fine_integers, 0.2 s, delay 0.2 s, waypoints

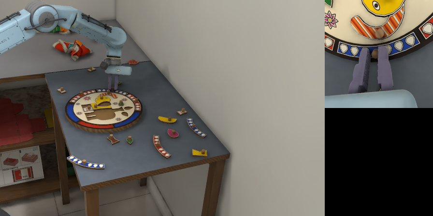R 674 97 41, -19 -38 -90, -89 45 0, 14. Base. Camera 292 -1278 831, 35 77 -53, 92 -38 6
67445,9703,4090,14445,-23378,3199,1379,0,0,0

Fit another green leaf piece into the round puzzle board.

67822,10629,6090,14341,-23436,3180,1829,-2,0,0
